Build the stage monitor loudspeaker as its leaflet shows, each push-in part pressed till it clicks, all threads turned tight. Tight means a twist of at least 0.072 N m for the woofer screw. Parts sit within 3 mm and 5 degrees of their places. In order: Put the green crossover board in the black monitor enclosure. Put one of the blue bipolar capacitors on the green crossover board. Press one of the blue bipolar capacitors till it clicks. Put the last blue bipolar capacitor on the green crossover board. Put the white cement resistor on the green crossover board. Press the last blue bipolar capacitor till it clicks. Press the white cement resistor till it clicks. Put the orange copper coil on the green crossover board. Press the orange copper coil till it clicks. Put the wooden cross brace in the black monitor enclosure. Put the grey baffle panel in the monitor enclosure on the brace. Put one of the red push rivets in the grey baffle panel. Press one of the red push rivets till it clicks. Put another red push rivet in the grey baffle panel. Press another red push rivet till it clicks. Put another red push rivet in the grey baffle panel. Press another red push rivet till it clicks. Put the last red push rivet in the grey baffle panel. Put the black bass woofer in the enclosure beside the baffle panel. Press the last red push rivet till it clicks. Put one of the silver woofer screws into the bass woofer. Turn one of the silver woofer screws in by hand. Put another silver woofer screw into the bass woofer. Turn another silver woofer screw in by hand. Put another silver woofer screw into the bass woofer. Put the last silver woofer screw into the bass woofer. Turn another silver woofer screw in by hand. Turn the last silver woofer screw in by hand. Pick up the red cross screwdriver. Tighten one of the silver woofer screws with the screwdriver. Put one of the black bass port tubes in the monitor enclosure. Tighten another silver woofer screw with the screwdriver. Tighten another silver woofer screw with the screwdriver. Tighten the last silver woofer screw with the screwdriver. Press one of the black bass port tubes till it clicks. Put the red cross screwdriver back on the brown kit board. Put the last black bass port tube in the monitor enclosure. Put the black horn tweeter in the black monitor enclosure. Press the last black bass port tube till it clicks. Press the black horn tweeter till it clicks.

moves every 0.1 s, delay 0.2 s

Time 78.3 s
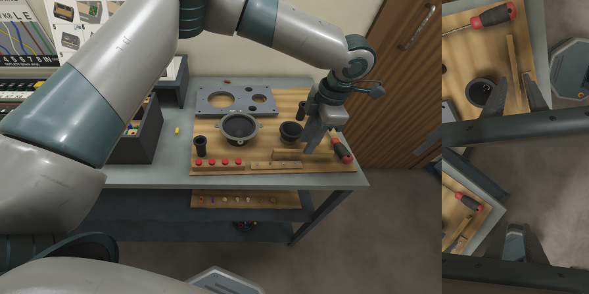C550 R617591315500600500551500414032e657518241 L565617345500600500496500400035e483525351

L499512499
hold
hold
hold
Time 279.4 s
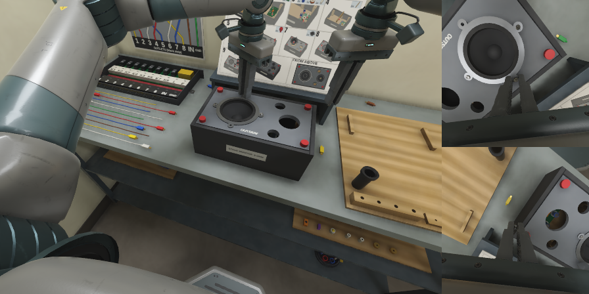C550 R578587362500600500400500490008e627524292 L520598385500600500440500580015e439532358

L500498498500438500500
L500499499500435500500e504494499
L500499499500435500500
L500499499500435500500e504491498
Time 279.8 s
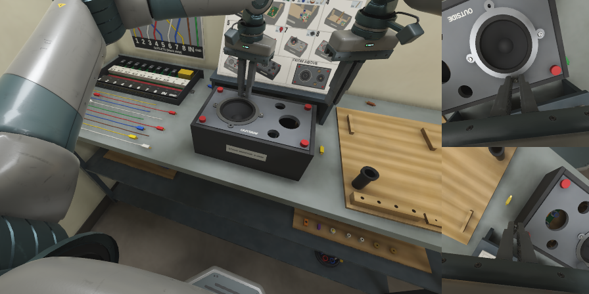C550 R578587362500600500400500490008e627524292 L520598385500600500408500540015e439531358

L500499499500435500500
L500499499500435500500e504492498
L499499499500435500500
L500499499500435500500e504491498
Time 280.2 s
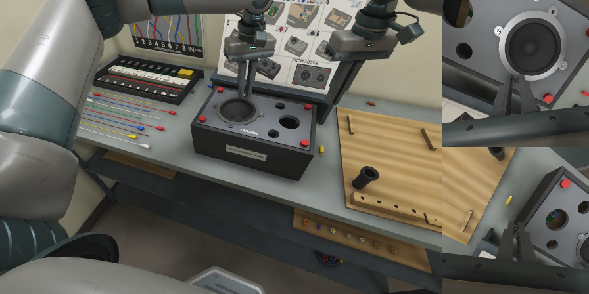C550 R578587362500600500400500490008e627524292 L520598385500600500407500463015e439528357

L500499499500435500500
L500498499500435500500
L500499499500435500500e504490497
L499499498500435500500
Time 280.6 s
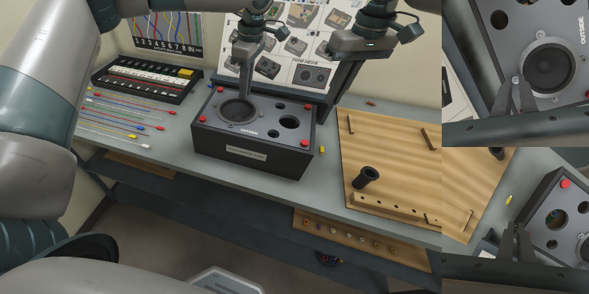C550 R578587362500600500400500490008e627524292 L520598385500600500453500412015e440524356

L499499499500435500500
L500498499500435500500e505491497
L500499499500435500500
L500498499500435500500e507488496
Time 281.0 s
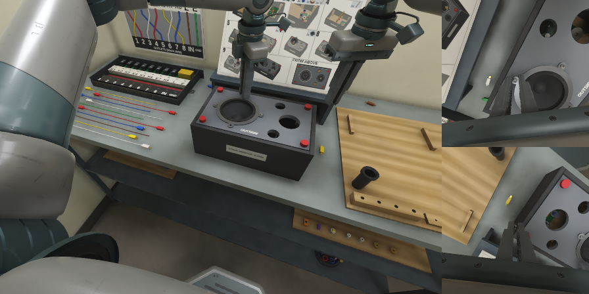C550 R578587362500600500400500490008e627524292 L520598385500600500539500408015e440521355

L500499498500435500500
L499499499500435500500
L500499499500435500500e507489496
L499499499500435500500
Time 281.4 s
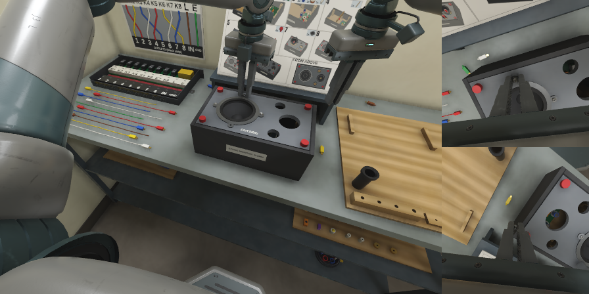C550 R578587362500600500400500490008e627524292 L520598385500600500593500463015e442516354

L500499499500435500500e509486495
L499499499500435500500
L500499499500435500500e510486494
L500499499500435500500
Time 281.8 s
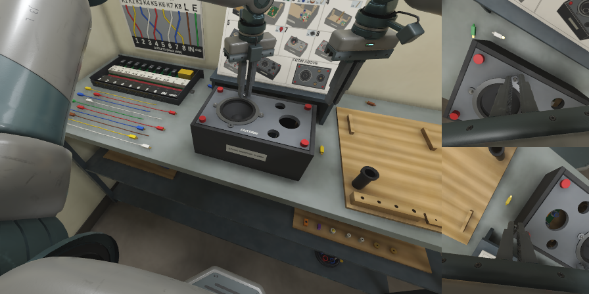C550 R578587362500600500400500490008e627524292 L520598385500600500591500541015e443512352

L500499499500435500500e511486493
L500498499501446500500
L500498499501468500500
L499499499500487500500
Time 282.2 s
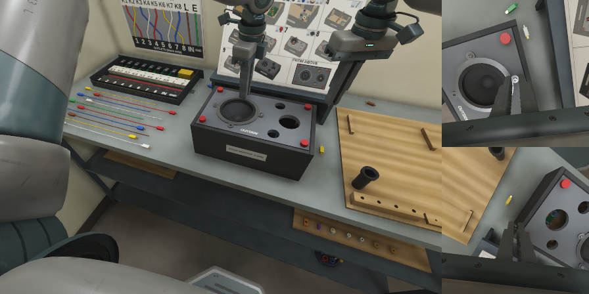C550 R578587362500600500400500490008e627524292 L520598385500600499535501594015e446506350

hold
L499499499
hold
L500499499501500500485
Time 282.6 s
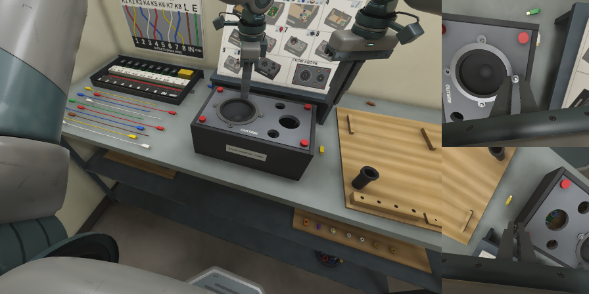C550 R578587362500600500400500490008e627524292 L520598385500600500507500600015e447504349

L500499499
hold
hold
L500499499500512500500
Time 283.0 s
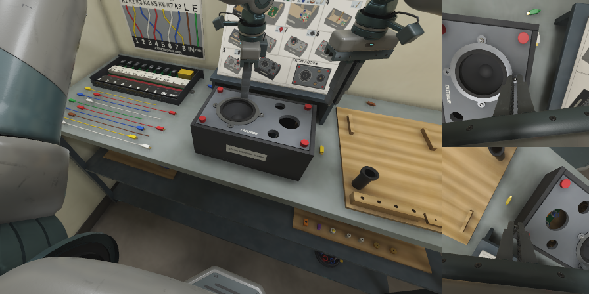C550 R578587362500600500400500490008e627524292 L520598385500600500507500600007e447504349

L500499499500533500500e497512506
L500499499500552500500
L500499499500562499500e494518509
L500499499500565499500
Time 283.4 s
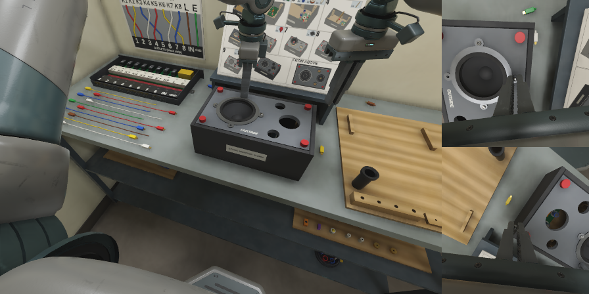C550 R578587362500600500400500490008e627524292 L520598385499600500521500598007e447505349

L500499499500565500500
L500499499500565500500e497517507
L500499499500565500500
L500499499500565500500
